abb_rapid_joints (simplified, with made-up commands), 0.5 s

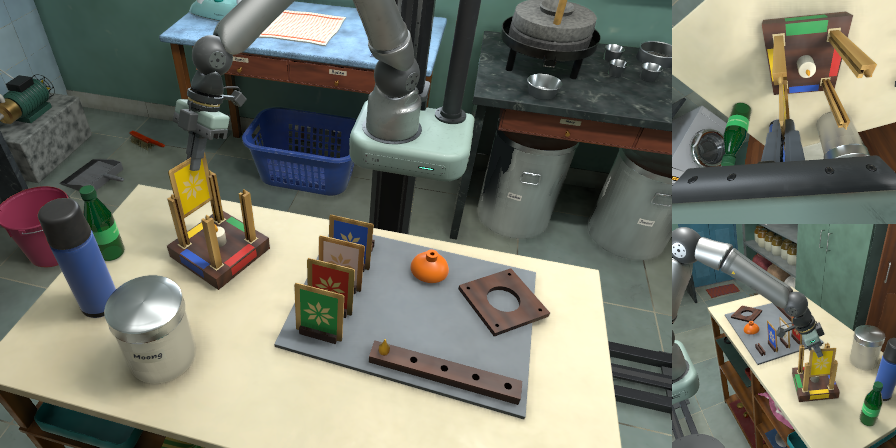R joints 33 21 -6 101 16 35 -27, 517 -342 221, 39 -16 -91, 38 92 0, 3. Torso joints 540. Camera 1318 181 884, -71 -19 -67, -26 96 1
MoveAbsJ [33.1,20.9,-6.3,101.1,15.6,35.0,-27.0], v10, fine, tool0;
g_MoveTo 2.6;
Set_torso [539.5];

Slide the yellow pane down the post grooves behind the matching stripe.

MoveAbsJ [35.0,25.6,-3.8,105.2,18.5,26.2,-30.7], v150, fine, tool0;
g_MoveTo 0.2;
